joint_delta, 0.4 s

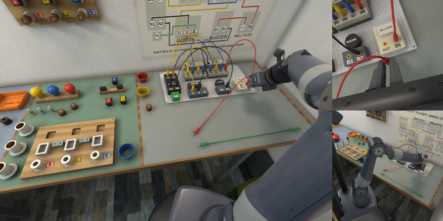R joints 8 27 83 26 45 -49, 608 -7 89, 49 24 -84, 45 -89 0, 10. Torso joints 327. Base. Head 20 52. Camera 11 179 545, 58 21 -79, 34 -94 0

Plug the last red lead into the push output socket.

R466515520526368563490 B500500500
